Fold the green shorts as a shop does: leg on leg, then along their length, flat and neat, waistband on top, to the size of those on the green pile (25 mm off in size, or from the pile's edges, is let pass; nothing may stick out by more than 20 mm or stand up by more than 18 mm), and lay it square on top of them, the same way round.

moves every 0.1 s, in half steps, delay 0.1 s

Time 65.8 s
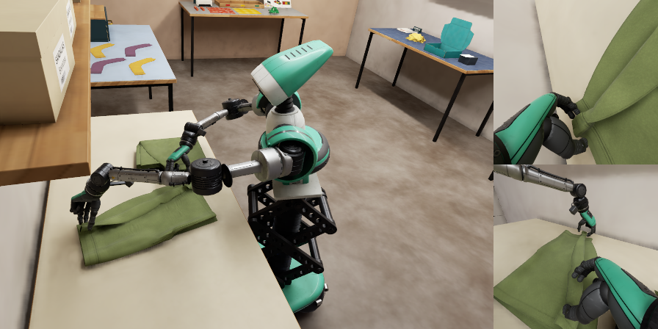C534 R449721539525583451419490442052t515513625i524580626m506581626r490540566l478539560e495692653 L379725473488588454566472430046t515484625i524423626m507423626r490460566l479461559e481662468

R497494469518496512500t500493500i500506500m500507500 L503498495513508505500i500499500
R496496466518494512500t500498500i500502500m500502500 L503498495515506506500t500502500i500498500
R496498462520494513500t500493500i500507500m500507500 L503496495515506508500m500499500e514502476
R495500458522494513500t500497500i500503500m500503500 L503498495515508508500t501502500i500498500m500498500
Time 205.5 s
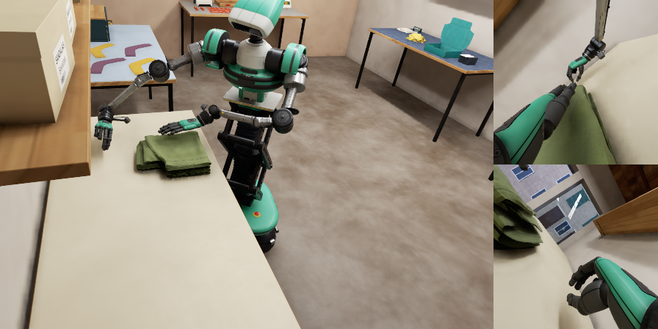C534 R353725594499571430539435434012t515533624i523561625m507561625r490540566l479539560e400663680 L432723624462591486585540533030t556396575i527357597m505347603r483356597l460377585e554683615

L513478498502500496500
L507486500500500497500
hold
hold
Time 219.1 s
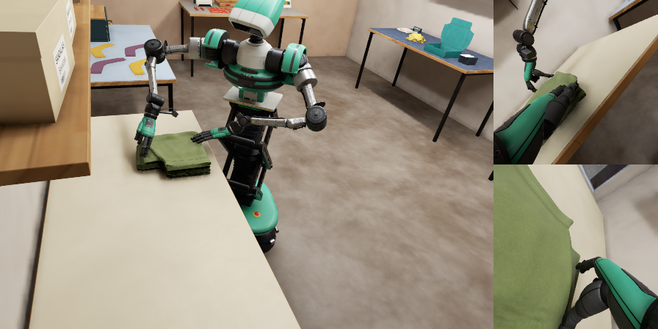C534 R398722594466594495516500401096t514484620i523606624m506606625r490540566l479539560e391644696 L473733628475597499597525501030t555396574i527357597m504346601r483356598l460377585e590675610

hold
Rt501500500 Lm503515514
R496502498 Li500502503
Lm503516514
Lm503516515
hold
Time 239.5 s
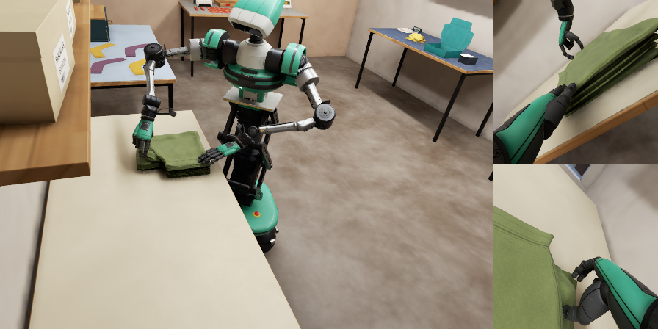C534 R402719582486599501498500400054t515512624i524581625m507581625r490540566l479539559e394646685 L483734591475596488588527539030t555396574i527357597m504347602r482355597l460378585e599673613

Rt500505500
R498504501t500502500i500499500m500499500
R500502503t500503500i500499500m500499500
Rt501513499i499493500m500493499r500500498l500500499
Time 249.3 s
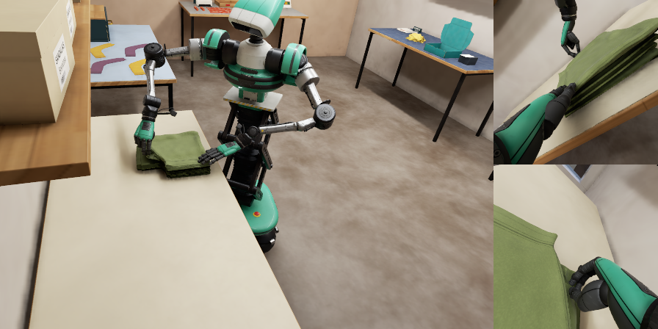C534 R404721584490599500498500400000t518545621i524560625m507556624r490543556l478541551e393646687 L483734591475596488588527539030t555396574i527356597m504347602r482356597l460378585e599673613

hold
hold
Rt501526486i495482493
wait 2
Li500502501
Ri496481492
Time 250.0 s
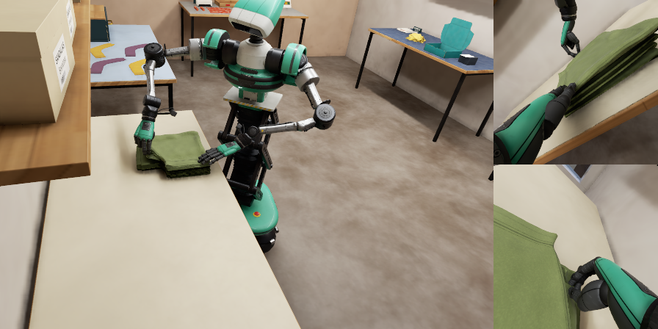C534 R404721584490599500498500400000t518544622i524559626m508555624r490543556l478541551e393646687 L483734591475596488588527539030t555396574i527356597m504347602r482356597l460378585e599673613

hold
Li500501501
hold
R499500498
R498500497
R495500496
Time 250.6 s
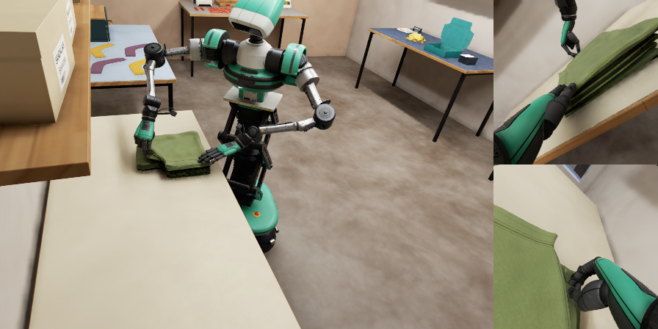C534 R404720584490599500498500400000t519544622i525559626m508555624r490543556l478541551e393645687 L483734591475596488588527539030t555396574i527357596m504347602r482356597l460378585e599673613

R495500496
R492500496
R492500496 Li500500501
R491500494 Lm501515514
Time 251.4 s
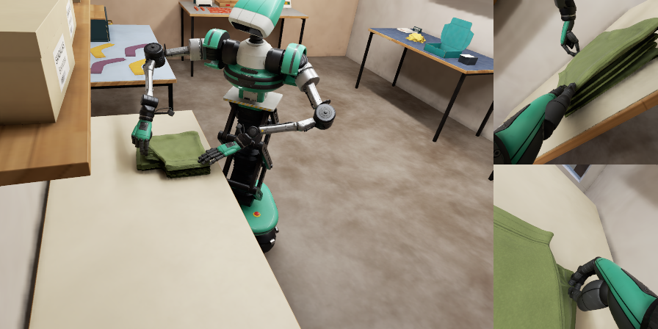C534 R401720583490599500498500400000t519545622i525559626m508555623r490543556l478541551e393645686 L483734591475596488588527539030t555396574i527356597m504346602r482356597l460378585e599673613

R491500494t501527485 Li500500499
R492500496
R492500496t501528485i496481492m496487492
hold
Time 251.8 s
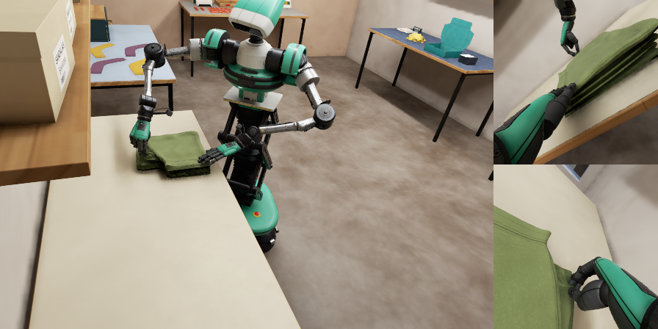C534 R400720583490599500498500400000t519544622i525559626m509554624r490543556l478541551e393645686 L483734591475596488588527539030t555396574i527357597m504346602r482356597l460378585e599673613

R495500496 Lm500515514
Rt503523487m501497499
Rt504519489 Li500499498
Rt504517490i493482493 Li500499497
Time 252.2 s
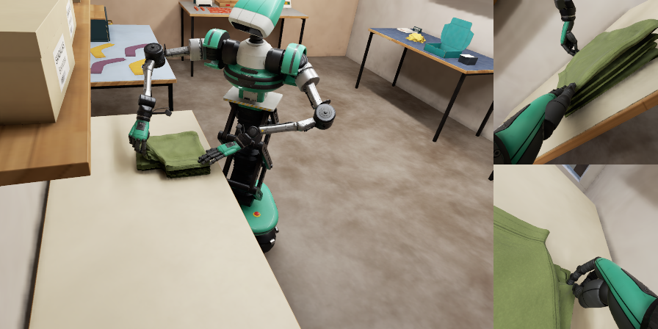C534 R399720582490599500498500400000t515554619i527558625m504544618r490543556l478541551e393645686 L483734591475596488588527539030t555396574i527357598m504347602r482356597l460378585e599673613

Li500499496
Rm500498500 Li500498495
Rt504518489i493481492m500498500 Li501497494
Li500499497r500500501
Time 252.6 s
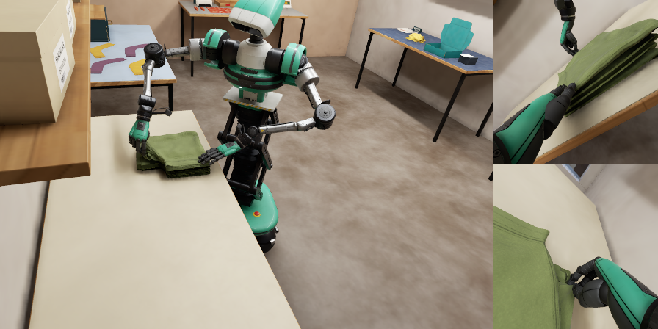C534 R399720582490599500498500400000t515554619i527558626m505543618r490543556l478541551e393645686 L483734591475596488588527539030t555396574i527356595m504346602r482356597l460378585e599673613

Li500500501m500516515
Li500503505r500500501
Ri496480491
Li500502503
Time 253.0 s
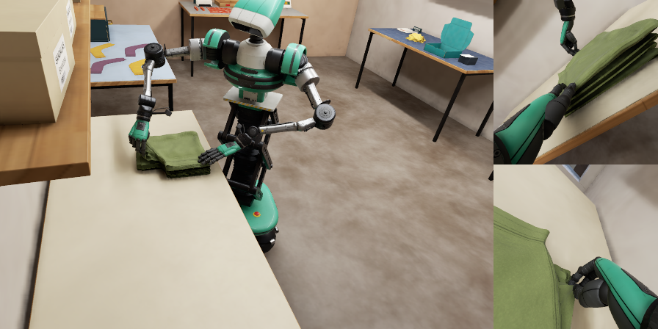C534 R399720582490599500498500400000t514554619i524559626m505541617r490543556l478541551e393645686 L483734591475596488588527539031t555396574i527355594m504346601r482355597l460378585e599673613

hold
hold
R498502497i494480492 Li500501502
R495502496
R495502496 Li499501502
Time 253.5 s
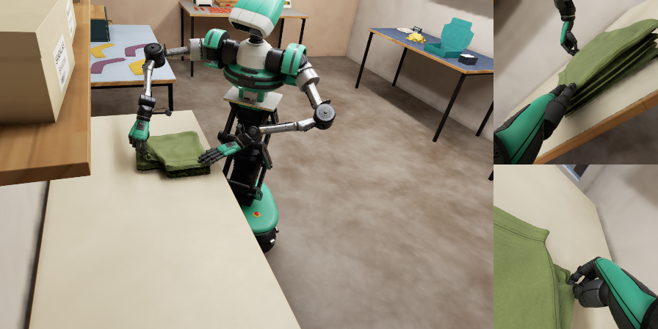C534 R398720582490599500498500400000t514554619i525558626m505542618r490543556l478541551e393645686 L483734591475596488588527539030t555396574i527356596m504346602r482355598l460378585e599673613

R495502496 Lm501517515
R494502495
R494502495
R494502495 Li500501500
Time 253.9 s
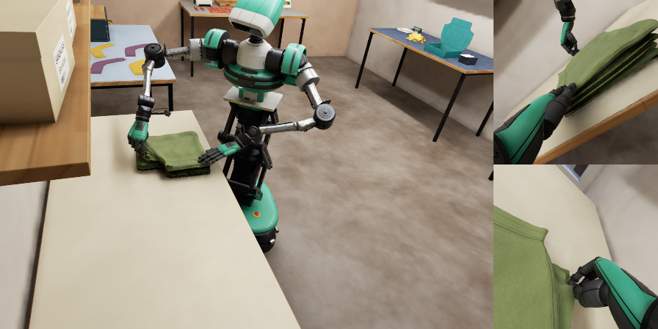C534 R397720582490599500498500400000t514554619i524559626m505541617r490543556l478541551e394645685 L483734591475596488588527539030t555396574i527356597m504347602r482355598l460378585e599673613

R494502495
R494502495 Li500501500
R494500495 Li500501501r501501500
R495500496
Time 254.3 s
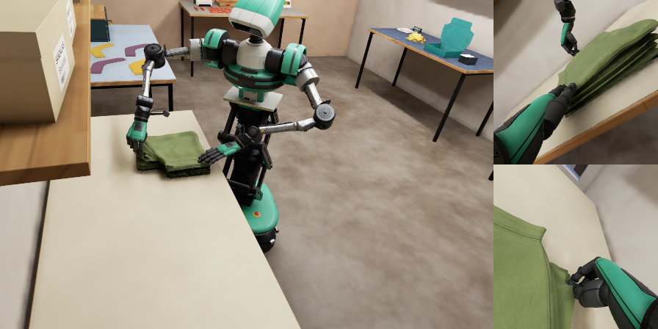C534 R396720581490599500498500400000t514554619i524559626m505541617r490543556l478541551e394646685 L483734591475596488588527539030t555396574i527357596m504347602r482355598l460378585e599673613

R496502495
R498502497
hold
Lm500516515r499500500
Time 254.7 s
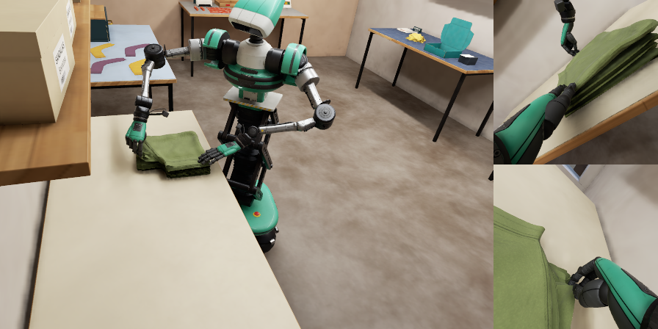C534 R396720581490599500498500400000t514554619i524559626m505541617r490543556l478541551e394646684 L483734591475596488588527539030t555396574i527357596m505347602r483356597l460378585e599673613

hold
Li500501502
Rt504510494i497484493m500503502r500499502l500500501
Rt502495502i498492497m501509506r500499504l501498505
Rt501484505i499497499m501514508r500498508
Rt500482506i498498499m501515508l501498506
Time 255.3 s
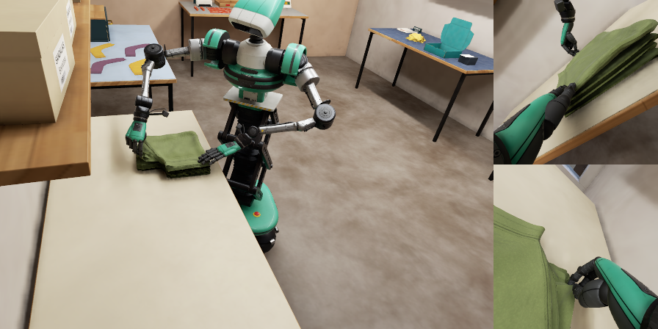C534 R396720581490599500498500400000t515554619i526558626m505542618r490542558l478541553e394646684 L483734591475596488588527539030t555396574i527356597m504346602r482355597l460378585e599673613

Rt500479506i497497499
R500502497t498479505i497496498m501514506r500500502l500500503
Ri498500499m501507501r500500502
R500502497t500499500m501505500
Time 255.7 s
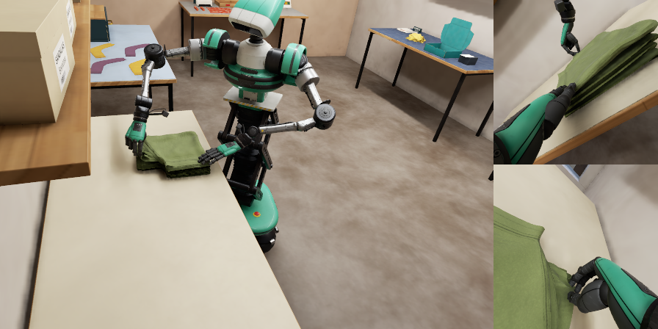C534 R396720580490599500498500400007t515534625i523557625m506556625r490540565l479539559e394646684 L483734591475596488588527539030t555396574i527357597m504347602r482355597l460378585e599673613

Rt500504499i500502500
Rt500502499i500504500m500505501
Ri501504500 Li499501501
R500502497t500498500i501504500m500505501
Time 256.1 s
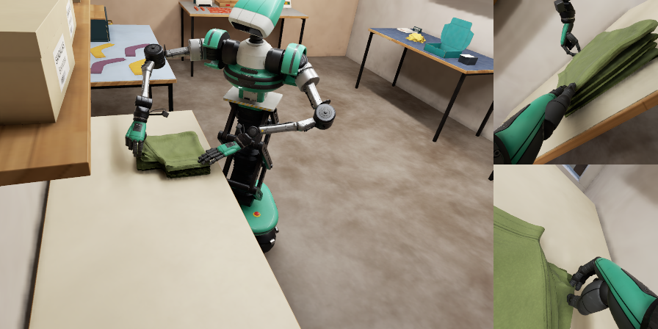C534 R396720580490599500498500400012t515533625i523559625m507560625r490540566l479539560e394646684 L483734591475596488588527539030t555396574i527357597m504347602r482355597l460378585e599673613

Rt500498500i501504500m500504500
R499502496t500497500m500502500
Rt500496500i500503501m500502500
R500500497m500501500 Li500501500
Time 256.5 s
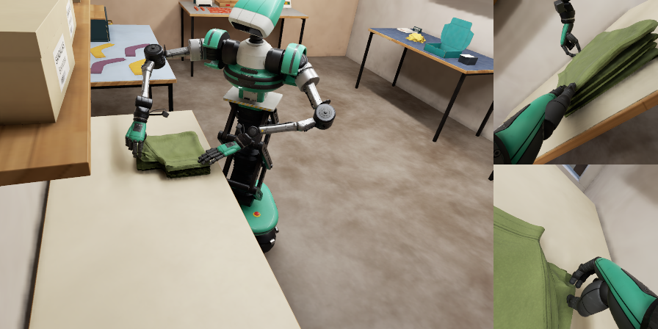C534 R396720580490599500498500400019t515531624i524564625m507565626r490540566l479539560e394646684 L483734591475596488588527539030t555396574i526357597m504347602r482355597l460378585e599673613

Ri500501500
Rt500498500i500501500m500501500
R500502497t500497500i500502500m500502500 Li500501501
hold
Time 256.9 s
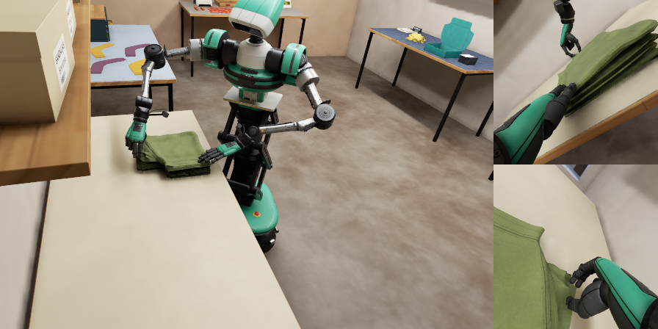C534 R396720580490599500498500400024t515528624i524566625m507566626r490540566l479539560e394646683 L483734591475596488588527539030t555396574i526357596m504347602r482355597l460378585e599673613

hold
Rt500498500i500502500m500502500
Rt500498500i500503500m500503500 Li500501502
hold
Lm501517515
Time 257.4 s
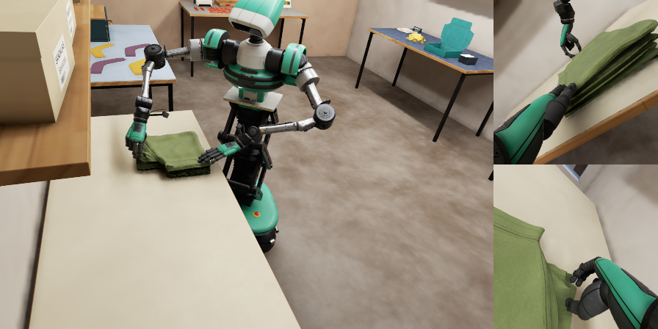C534 R396721580490599500498500400030t515524624i524569626m507570626r490540566l479539560e394646683 L483734591475596488588527539030t555396574i526357596m504347602r482355597l460378585e599673613

R500502497t501498500i500502500m500501500
Rt501497500i500502500m500502500 Li501501501
hold
Rt500498500
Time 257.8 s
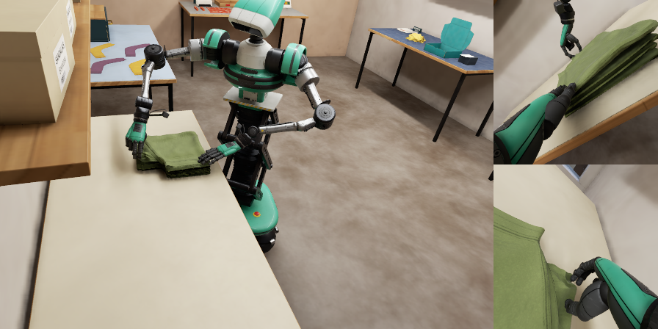C534 R396721579490599500498500400036t515522624i524572626m507572626r490540566l479539560e394646683 L483734591475596488588527539030t555396574i527357597m504347602r482355597l460378585e599673613

R498500497t500498500i500502500m500502500
R499500496t500497500i500503500m500503500
hold
Li500501501m500516515
Rt500498500i500502500m500501500
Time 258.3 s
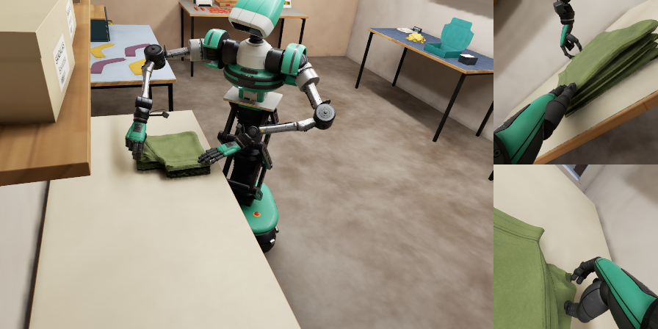C534 R396721579490599500498500400041t515519624i524575626m507575626r490540566l479539560e394646683 L483734591475596488588527539030t555396574i527357597m505347602r482355597l460378585e599673613

Rt500497500i500502500m500502500 Li500500501
R500502497
hold
hold
hold
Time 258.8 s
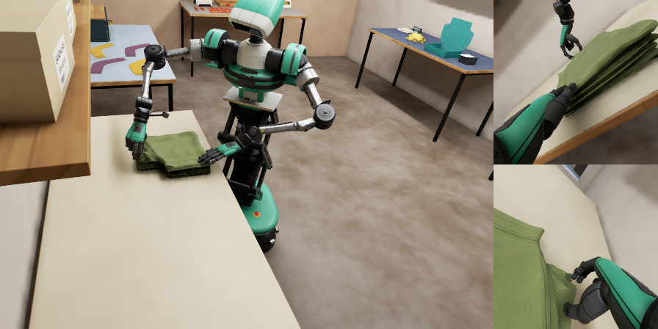C534 R396721579490599500498500400046t515516624i524577626m507577626r490540566l479539560e394646682 L483734591475596488588527539030t555396574i527356597m504346602r482355597l460378585e599673613

R499498498 L504508502i499501500
R499496498i500501500m500501500 L504500502i499501500
R499494498 L504494502i500500499
R500494500t500499500 L506488501i500501499m501514512
R500492500 L504484502i500501499m501512510
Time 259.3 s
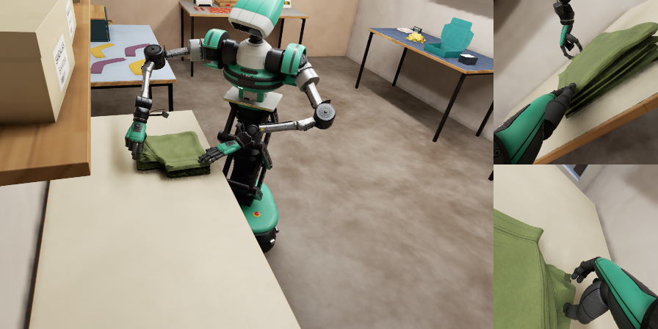C534 R396720579490599500498500400047t515516624i524578626m507578626r490540566l479539560e394646683 L483732591477597489588526539027t555396574i526359600m504350606r482356597l460378585e599672613

R500490500i500501500 L502480503504502495500i500501500m500508507
R500490500 L502478503i501496495m500504503
R500490500t500499500m500501500 L501476502500504497500m500501501
R500490500 L498476501m500496496e500480490
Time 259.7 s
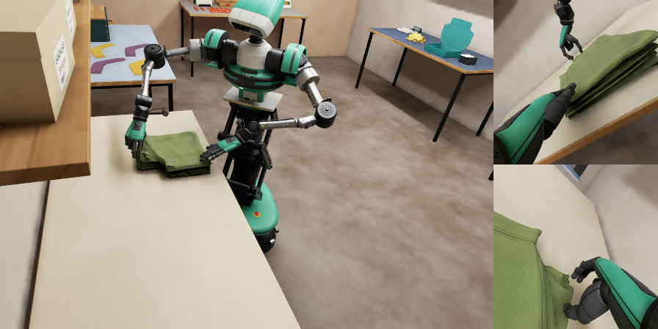C534 R396718579490599500498500400048t515515624i524578626m507578626r490540566l479539560e394645683 L484729591479597491589523539021t555396574i526362604m505358613r482356597l460378585e599669611

R500490500500502500500i500501500 L500480503502502499500i500496495m500490491
R500488500 L498484507502504499500m500491491
R498488501t500499500 L495488514500504500500m500492492
R498486501 L492490526501504502500
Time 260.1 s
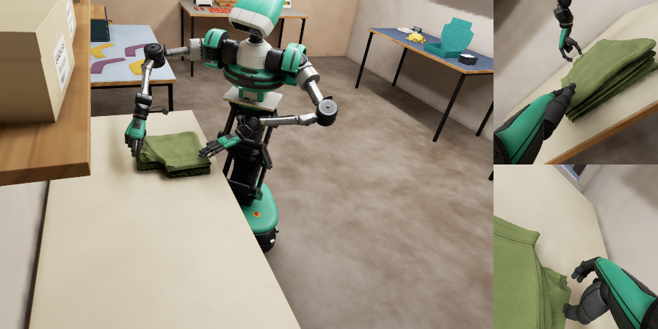C534 R396716578490599500497500400050t515514624i524579626m507579626r490540566l479539560e394644683 L484724592480598491590522537025t555396574i526360601m505352608r482356597l460378585e599666610

R500486500500502500500t500499500i500501500m499501500 L489490538501506502500
R500486500t500499500 L486492548498506501500
R500484500t500498500i500502500m500502500 L484492555498506501500
R499484498 L480494560500508500500
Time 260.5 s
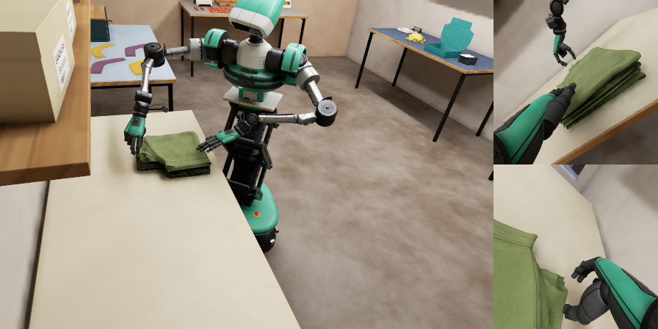C534 R396713579490599500496500400051t515514624i524580626m506580626r490540566l479539560e394643684 L481722600478597492591523533028t555396574i526359601m505347602r482356597l460378585e599667610

R497484500500502500500t500498500i500502500m500502500 L480496560500508500500
R497484500 L482498556500508503500
R497482500500504500500t500498500i500502500m500502500 L483500553500508503500
R497482500 L484504552498508501500i500501500e483516501
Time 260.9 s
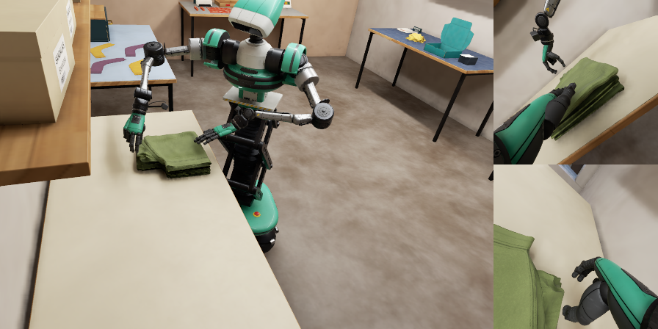C534 R395710578490599500495500400055t515512624i524582626m506582626r490540566l479539560e393642684 L477721613477597493593524528028t555396574i526359601m505347602r482356597l460378585e596671611

R496482498t500498500i500502500m500502500e499488496 L481506555500508503500i501497496
R496482498502504499500t500498500i500502500m500502500 L482508552500508503500
R493480498t500498500i500502500m500502500 L483508551500508503500
R494482499500504500500i500502500m500502500 L485510547500508503500
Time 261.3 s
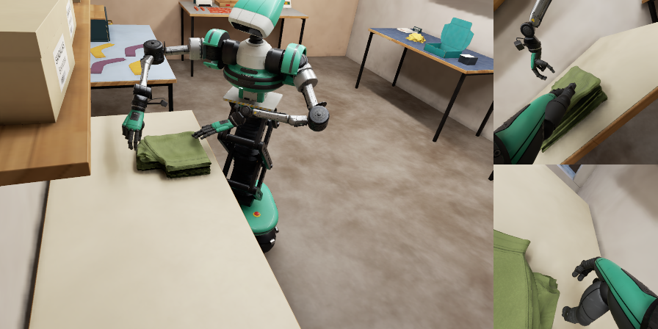C534 R394706578490599501492500400059t515510624i524584626m506584626r490540566l479539560e393640684 L474722624475597494594526522028t555396574i527360601m505347602r482356597l460378585e592676612

R494482499500504500500t500498500i500502500m500502500 L487512540500506503500i500497496
R496482498500504500500 L491512527501504502500i500501500
R495482496501504502500t500498500i500502500m500502500 L494512515i500497496
R495484496501504502500 L498514507500502500500
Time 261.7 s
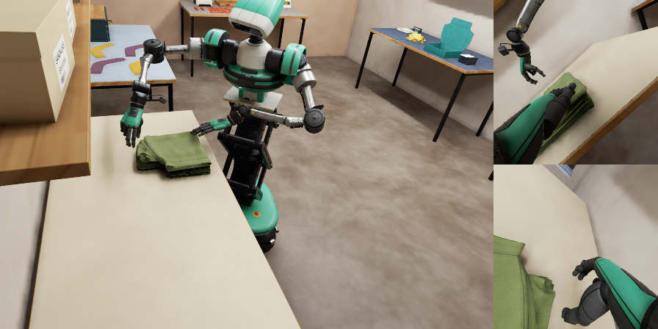C534 R393702578490600501490500401063t515508624i524586626m506586626r490540566l479539560e393639684 L471724632473596495594528518028t555396574i527360601m505347602r482356597l460378585e589680614

R496484498500504500500t500498500i500502500m500502500 L501516504
R496484498500504500500 L501518502
R494484499500506500500t500498500m500502500 L500520503i500501500
R493484498i500501500 L500520503i500497496
